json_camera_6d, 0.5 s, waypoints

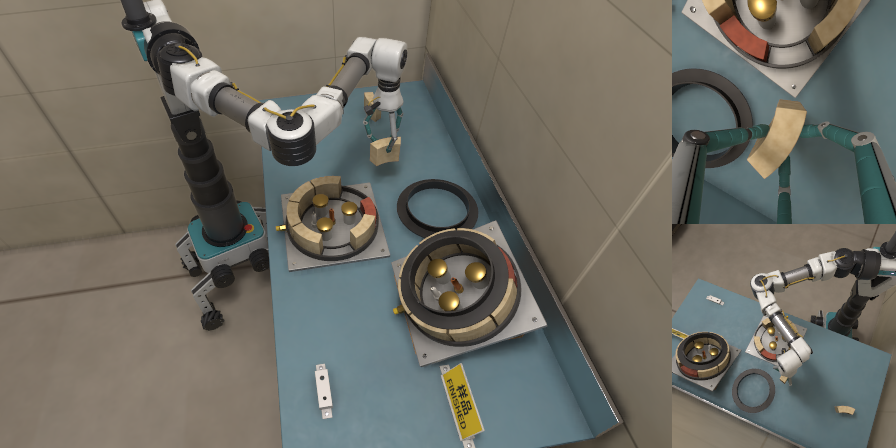R 151 -246 1357, 4 62 78, -26 -75 61, 36, tips 0 -26 199, 20 12 199, -20 12 198. Base. Camera 1086, -4 -62 -78
{"arm": {"position": [0.151, -0.246, 1.357], "rotation": [-0.964, 0.231, -0.132, -0.263, -0.747, 0.610], "gripper": 0.036, "thumb": [0.000, -0.026, 0.199], "index": [0.020, 0.012, 0.199], "middle": [-0.020, 0.012, 0.198]}, "base": [0.000, 0.000, 0.000]}

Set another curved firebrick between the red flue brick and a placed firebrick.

{"arm": {"position": [0.068, -0.187, 1.321], "rotation": [-0.879, -0.355, 0.319, 0.476, -0.699, 0.534], "gripper": 0.021, "thumb": [0.000, -0.001, 0.191], "index": [-0.002, -0.010, 0.188], "middle": [0.001, -0.008, 0.188]}, "base": [0.000, 0.000, 0.000]}
